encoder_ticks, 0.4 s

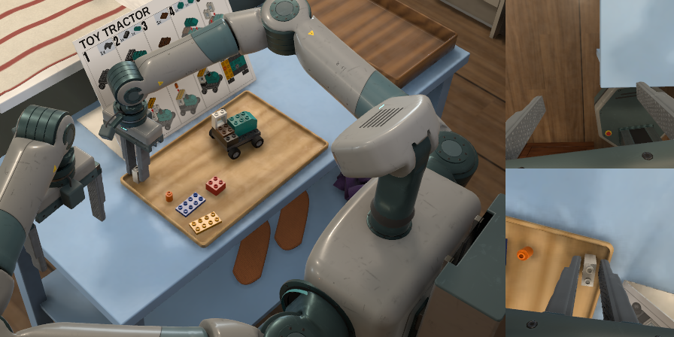R joints 100 17 -109 81 -78 75 -30, 676 -65 35, 0 0 -100, 100 2 0, 26. L joints 111 49 -87 113 -69 102 -113, 518 253 247, 0 0 -100, 0 -100 0, 128. Torso joints 579. Camera -217 749 1358, 39 -55 -74, -79 -61 3
3182,2244,805,2973,1157,2906,1708,26,3314,2602,1061,3333,1259,3208,760,128,579

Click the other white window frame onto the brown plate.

3181,2243,804,2971,1156,2905,1707,0,3314,2602,1061,3333,1259,3208,760,128,579
